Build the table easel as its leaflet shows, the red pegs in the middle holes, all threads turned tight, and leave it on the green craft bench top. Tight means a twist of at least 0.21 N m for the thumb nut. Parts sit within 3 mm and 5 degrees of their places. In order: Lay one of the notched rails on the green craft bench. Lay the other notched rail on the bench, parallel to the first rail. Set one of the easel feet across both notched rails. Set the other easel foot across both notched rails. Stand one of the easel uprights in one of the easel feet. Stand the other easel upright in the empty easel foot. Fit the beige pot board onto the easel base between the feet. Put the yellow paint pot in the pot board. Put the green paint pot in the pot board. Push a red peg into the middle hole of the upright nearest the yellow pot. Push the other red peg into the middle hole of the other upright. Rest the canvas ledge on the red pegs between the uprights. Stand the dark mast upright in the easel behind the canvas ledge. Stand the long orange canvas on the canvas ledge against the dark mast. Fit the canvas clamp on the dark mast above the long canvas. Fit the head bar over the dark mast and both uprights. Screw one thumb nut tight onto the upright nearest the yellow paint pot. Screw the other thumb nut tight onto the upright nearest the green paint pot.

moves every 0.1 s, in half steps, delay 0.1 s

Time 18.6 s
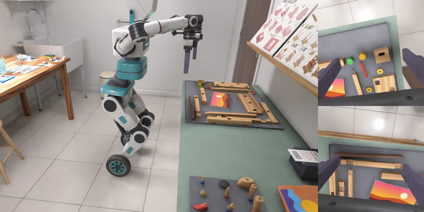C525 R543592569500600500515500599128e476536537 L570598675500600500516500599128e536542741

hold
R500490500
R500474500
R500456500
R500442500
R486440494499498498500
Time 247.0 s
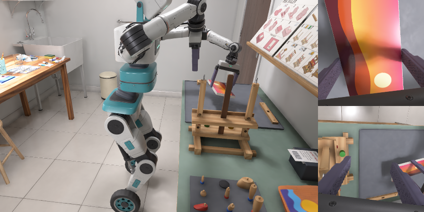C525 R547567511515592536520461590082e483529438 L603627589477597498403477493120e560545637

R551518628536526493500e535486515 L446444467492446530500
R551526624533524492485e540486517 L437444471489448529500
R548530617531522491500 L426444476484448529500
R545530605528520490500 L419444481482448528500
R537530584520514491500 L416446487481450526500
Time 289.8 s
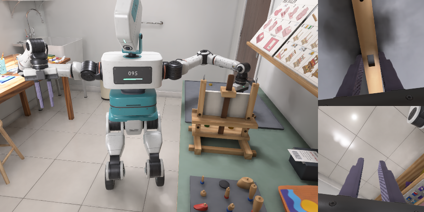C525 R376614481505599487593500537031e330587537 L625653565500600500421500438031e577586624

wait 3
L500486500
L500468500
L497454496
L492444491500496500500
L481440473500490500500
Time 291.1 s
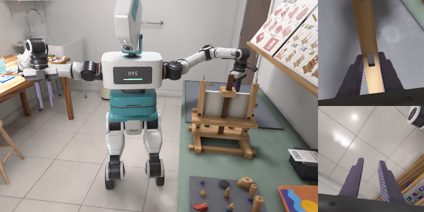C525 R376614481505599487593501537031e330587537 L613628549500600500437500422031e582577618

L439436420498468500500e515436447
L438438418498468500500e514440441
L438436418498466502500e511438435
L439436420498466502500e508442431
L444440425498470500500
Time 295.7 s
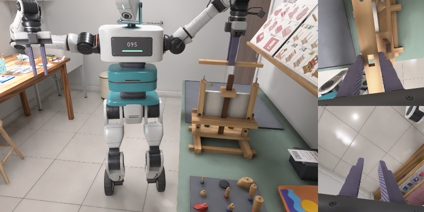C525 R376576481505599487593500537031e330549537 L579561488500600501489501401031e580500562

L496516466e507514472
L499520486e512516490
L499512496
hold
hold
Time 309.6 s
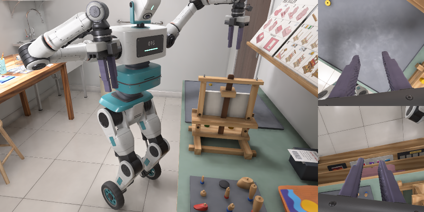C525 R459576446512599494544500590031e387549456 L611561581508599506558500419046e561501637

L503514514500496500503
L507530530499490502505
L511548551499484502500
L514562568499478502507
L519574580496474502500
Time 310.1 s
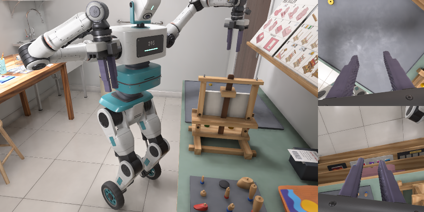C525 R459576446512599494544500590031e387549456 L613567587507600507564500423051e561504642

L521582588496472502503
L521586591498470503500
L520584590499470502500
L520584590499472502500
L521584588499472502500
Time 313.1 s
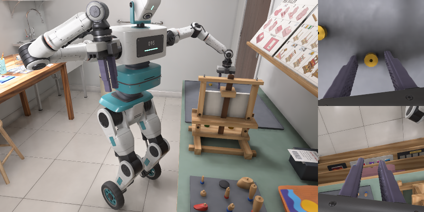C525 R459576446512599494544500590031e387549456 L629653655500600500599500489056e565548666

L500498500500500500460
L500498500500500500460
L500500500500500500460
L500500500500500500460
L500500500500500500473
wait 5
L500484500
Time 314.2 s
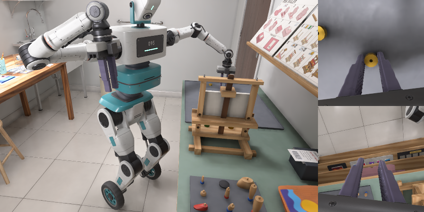C525 R459576446512599494544500590031e388549456 L629653655500600500599500489027e565548666

L501464498
L499446497
L497432493
L494416482500498500500
L490404470499494502500
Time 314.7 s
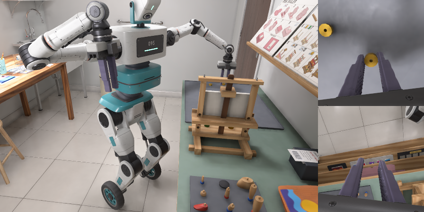C525 R459576446512599494544500590031e388549456 L629642654500600500599500489027e562541667

L487392461499492502500e475452503
L484382457499492502500e473454502
L484380454500492500500e475454499
L482380453499492502500
L482380453499492502500
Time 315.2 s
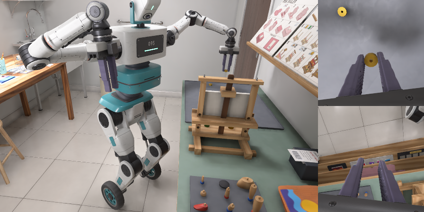C525 R459576446512599494544500590031e388549456 L625608642501600500600499496027e554524667

L484380454499492502500
L484380454499492502500
L484382454500492500500
L485386456500492500500
L486394458499492502500
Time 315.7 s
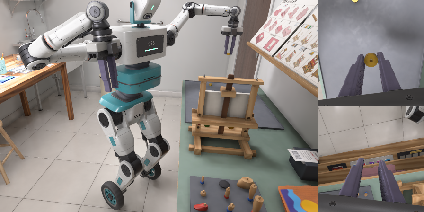C525 R459576446512599494544500590031e388549456 L620578631500600500600500503027e552514662

L489414465
L491432473498496499500
L493450481498496499500
L496466488500498500500
L499482494
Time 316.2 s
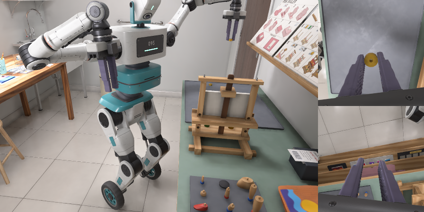C525 R459576446512599494544500590031e388549456 L617555622500600500600500509027e550504653

hold
L500500500
hold
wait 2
B500500497
B500500489
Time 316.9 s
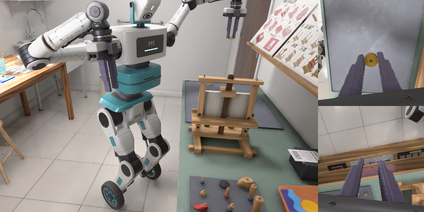C525 R459576446512599494544500590031e387549456 L617553621500600500600500509027e550503652

B500500478
R498500499 B500500466
L499500497 B500500455
R497500501 B500500446
L501500498 B500500439
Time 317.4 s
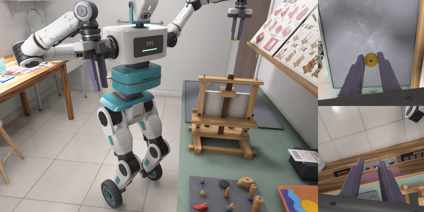C525 R446576447511599492553500585031e376549464 L621553606500600500600500499027e558503643

L501498498 B500500433
B500500428
B500500425
R498500500 B500500424
L500500500 B500500425
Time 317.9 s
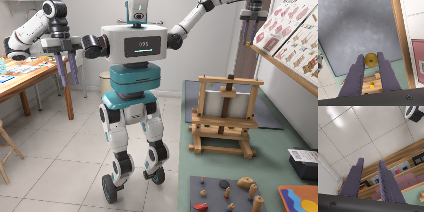C525 R414576456509599490573500568031e351550491 L625553563500600500596500473027e574502615

B500500428
B500500433
B500500440
R502500500 B500500448
L500500502 B500500456
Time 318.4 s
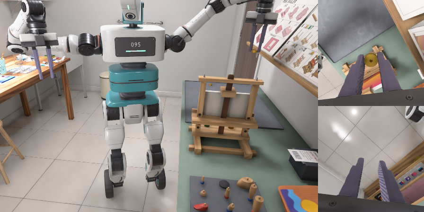C525 R385576473506599487589500546031e334550524 L617553520500600500585500448027e581502584

B500500466
B500500478
R502500500 L502500502 B500500490
R502500498 L503500504
hold
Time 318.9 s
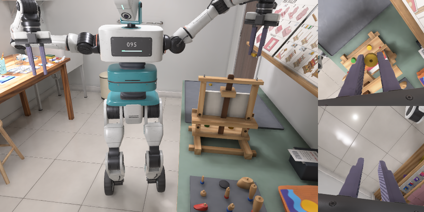C525 R375576483505599487593500536031e329550539 L610553504500600500579500439027e582502571

L500500500
hold
hold
hold
L497502484
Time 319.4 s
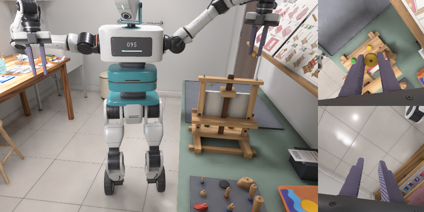C525 R375576482505599487593500536031e329549539 L610553504500600500579500439027e582503572

L495502466
L493504444
L493506430
L491508422498498500500
L491508422498496500500
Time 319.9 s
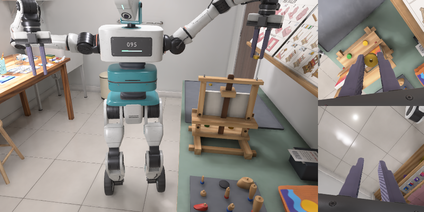C525 R375576483505599487593500536031e329549539 L609554493500600501579500439027e581501561

L491510434
L494512450
L499516472498498498500
L498520490
L500514498
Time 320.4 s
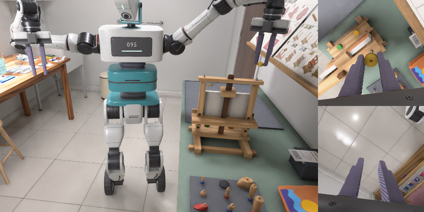C525 R375576482505599487593500536031e329549539 L607558477500600500580500441027e578501546

hold
hold
hold
L498508500502498502500
L498518500
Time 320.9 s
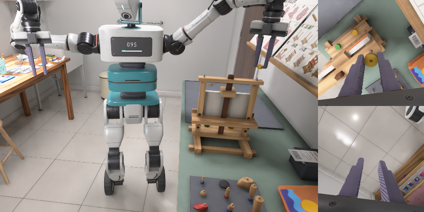C525 R375576483505599487593500536031e329549539 L607560477500600500581500441027e579502546

L500526500
L500530502
L498528500
L498522500
L500516500
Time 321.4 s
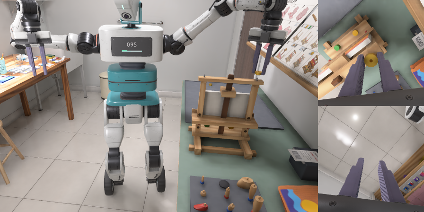C525 R375576483505599487593500536031e329549539 L607567477500600501581501442027e580503547

L500510500
L500506500
hold
L502502500
L502502500
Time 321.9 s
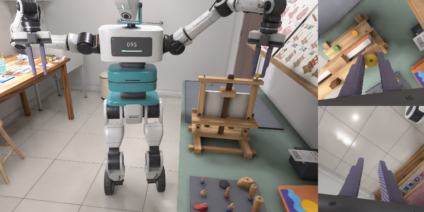C525 R375576483505599487593500536031e329549539 L607569477500600501581501442027e581504547

hold
L500502500
L498504500
hold
L500502500
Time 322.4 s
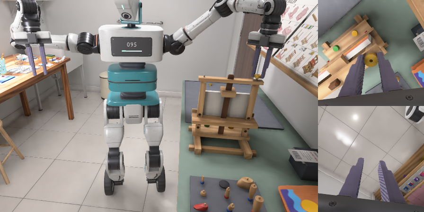C525 R375576483505599487593500536031e329549539 L607570477500600500581501442027e581504547

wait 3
L500502500
L500504500
L500506502
L500504502500504500500
L500500500500528500500
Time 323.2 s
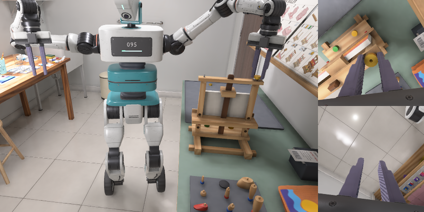C525 R375576482505599487593500536031e329549539 L607571477500600501581501442027e581504547

L500500500500558500500
L500500500500584500500
L500500500500600502500e521524504
L500500500500608502500
L500500500500610502500
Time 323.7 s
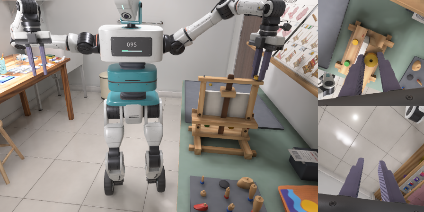C525 R375576483505599487593500536031e329549539 L607571477500600501533501406027e585508548

L498500500500610500500
L498500500500610500500
L500500500500610502500
L500500502500610502500
L500500500498612500500
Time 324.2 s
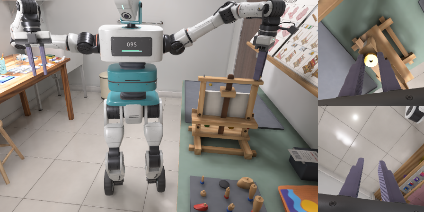C525 R375576483505599487593500536031e329549539 L607571477500600501435500424027e588512549

L500500500498612500500e513520502
L500500500500610502500
L500500500500610502500
L498500500498610502500
L498500500498610502500
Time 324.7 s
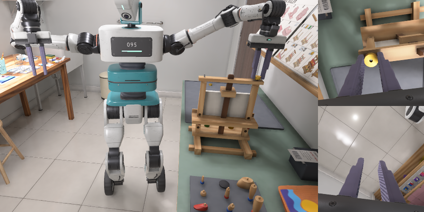C525 R375576482505599487593500536031e329549539 L607572477500600501402500520027e591517549

L500500500500612502500
L500500500500612502500e507516497
L498500500500610502500
L500500502500610502500
L500500502500610502500
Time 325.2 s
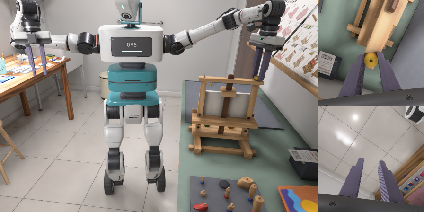C525 R375576483505599487593500536031e329549539 L607572477500600500480500598027e593520549

L500500500500610502500
L500500500502612500500
L498500500500608500500
L498500500500592500500e506512501
L500500500500570500500
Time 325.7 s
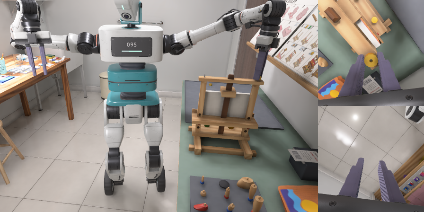C525 R375576482505599487593500536031e329549539 L607572477499600501567500574026e593522548

L502500500500540500500
hold
L500500500500502500500
hold
L500500500500500500514
hold
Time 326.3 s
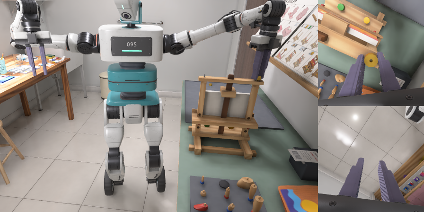C525 R375576483505599487593500536031e329549539 L607572477500600501588500547026e594523548

hold
hold
hold
hold
L500500500500496500500
L500500500500472500500
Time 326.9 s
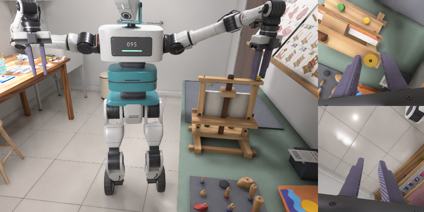C525 R375576483505599487593500536031e329549539 L607572477500600501588500547040e594523548

L500500500500444500500
L500500500500418498500
L500500500500400498500
L500500500500392500500e498496500
L500500500500392500500
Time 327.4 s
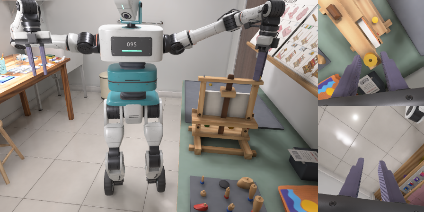C525 R375576483505599487593500536031e329549539 L607572477500600501546499589040e593521549

L500500500500392500500
L498498500500390500500
L500500500500390500500
L500500500500390500500e496494501
L500500500500390498500
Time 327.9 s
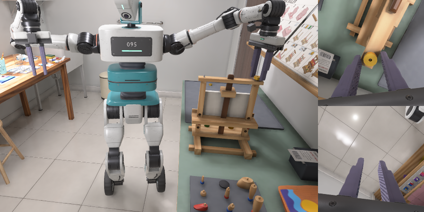C525 R375576483505599487593500536031e329549539 L607572477499600501438499578040e592519549

L500500500500392498500
L500500500500392500500
L500500500500390500500e496490499
L500500500500390500500
L500500500500392500500
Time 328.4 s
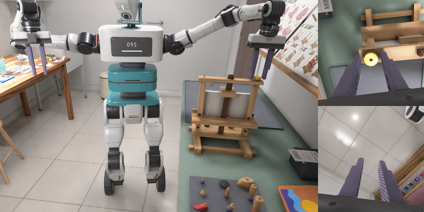C525 R375576482505599487593500536031e329549539 L607572477500600500400500496040e590516549

L500500500500392500500
L500500500502390498500
L500500500502390500500e489488498
L500500500500392500500
L502500500500392498500
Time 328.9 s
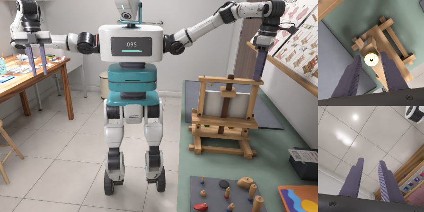C525 R375576483505599487593500536031e329549539 L607572477500600501453501411040e588512549

L500498500500392498500
L498498500500390500500
L500500500500390500500
L500500500500392500500e487484494
L500500500500394500500
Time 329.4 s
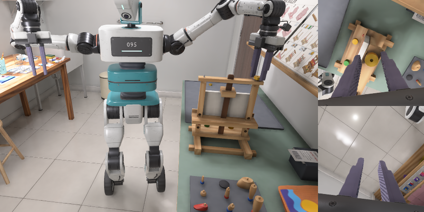C525 R375576483505599487593500536031e329549539 L607572477500600500553500415040e583506548

L500500500500410500500
L500500500502430500460
L500500500502462500500
L500500500500488500500
hold
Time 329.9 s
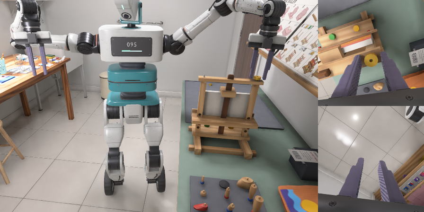C525 R375576482505599487593500536031e329549539 L607572477500600501596501472035e580503546

hold
L500500500
L500500500500506500500
L500500500500528500500
L500500500500556500500
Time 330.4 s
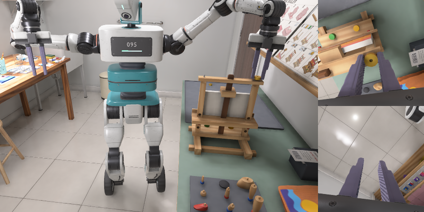C525 R375576483505599487593500536031e329549539 L607572477500600501595501469027e580503547

L500500500500582500500
L500500500500600500500
L500500500500608502500
L500500500500608502500e524526506
L498500500500608502500
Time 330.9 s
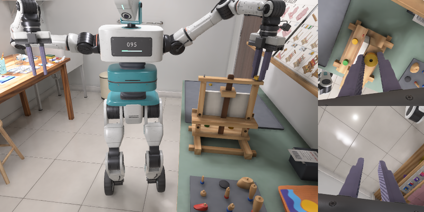C525 R375576482505599487593500536031e329549539 L607572477500600501528501404027e585508548

L498500502500610502500
L498500502500610502500
L500500500500610502500
L500500500500608500500
L500500500500608500500
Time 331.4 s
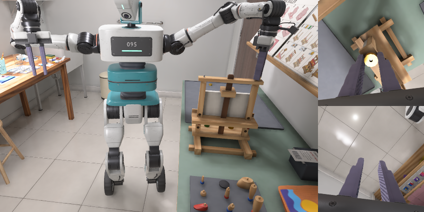C525 R375576482505599487593500536031e329549539 L607572477500600501431500428027e589513549

L500500500500610502500
L500500500500610502500
L500500500498610500500e513520502
L498500500498608502500
L500500500500608502500
